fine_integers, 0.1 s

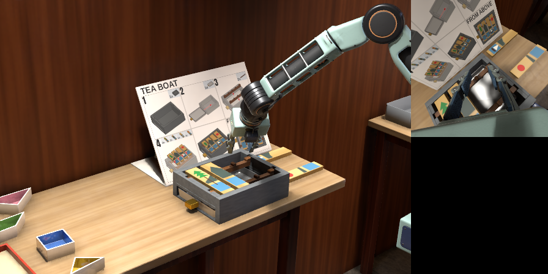R 638 149 126, 54 -36 -76, -55 -83 0, 48. Base. Camera -618 1421 943, 68 -61 -40, -67 -75 1
63775,14900,12599,26605,-8010,9706,4797,0,0,0

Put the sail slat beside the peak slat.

64850,11689,12412,25446,-9889,9427,4797,11,7,0
